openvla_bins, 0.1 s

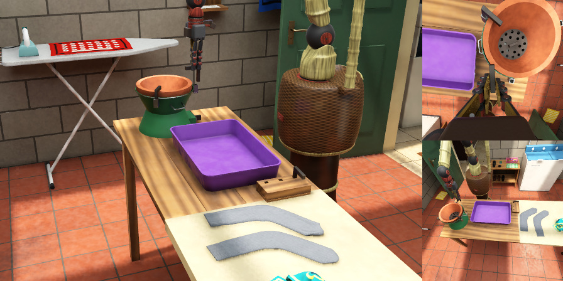R -70 -324 2205, -3 92 40, -48 -36 80, 11. Base. Camera 926, 1 -91 -42

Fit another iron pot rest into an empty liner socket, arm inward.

124 124 139 127 134 129 1 128 128 128
